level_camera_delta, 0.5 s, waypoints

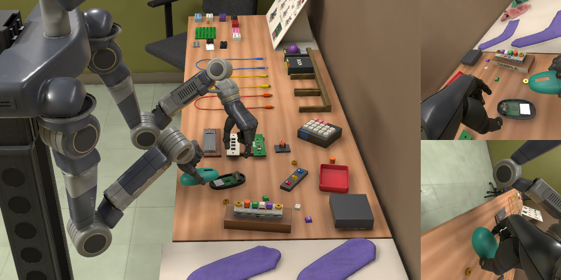R -54 976 1381, 49 86 16, -35 2 94, 31, tips 15 15 124, 15 78 125, 7 45 63, -10 43 56, -22 42 51. L 58 962 1488, -15 98 -15, -75 -1 66, 34, tips 15 -15 125, 15 -84 126, 6 -44 74, -10 -40 66, -21 -39 60. Base. Camera 1062, -1 53 85, 100 2 0

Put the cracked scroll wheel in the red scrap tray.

R494501491499500499485t501520497i502482497m500500500r500500500l501500500 L493516497487432496489t500492499i500513499m500500499r500500500l500500500 B500500500
